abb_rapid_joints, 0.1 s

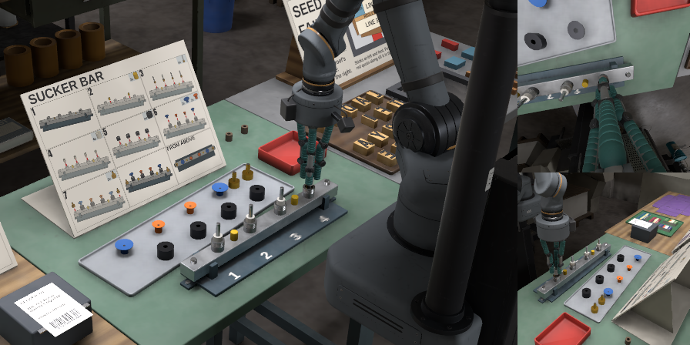R joints 50 -42 24 130 -8 30 -48, 439 -159 97, -1 0 -100, 54 -84 0, 15. Torso joints 823. Camera -468 1065 1046, 55 -64 -53, -74 -67 5
MoveAbsJ [49.6,-41.6,24.2,130.3,-8.0,29.9,-48.1], vmax, fine, tool0;
g_MoveTo 15.1;
Set_torso [822.6];

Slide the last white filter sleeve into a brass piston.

MoveAbsJ [49.7,-41.8,25.8,130.8,-7.3,27.3,-47.4], vmax, fine, tool0;
g_MoveTo 9.4;
